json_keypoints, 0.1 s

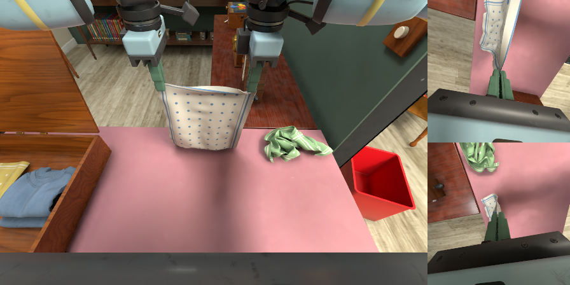R 539 -88 298, 0 1 -100, -100 0 0, 2. L 542 124 298, 1 0 -100, -100 1 -1, 2. Base. Head 0 52. Camera 184 0 536, 62 0 -79, 0 -100 0
{"right": {"points": [538.3, -89.2, 417.7, 549.5, -88.2, 297.7, 528.0, -88.3, 297.7]}, "left": {"points": [540.3, 124.1, 418.5, 530.5, 123.7, 298.4, 552.9, 123.6, 298.6]}, "base": [0.0, 0.0, 0.000], "head": [0.000, 0.908]}

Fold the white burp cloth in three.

{"right": {"points": [507.2, -89.2, 392.7, 516.8, -88.2, 272.7, 496.8, -88.3, 272.7]}, "left": {"points": [509.1, 124.1, 393.5, 499.8, 123.7, 273.4, 519.8, 123.6, 273.5]}, "base": [-0.1, -0.1, 0.001]}
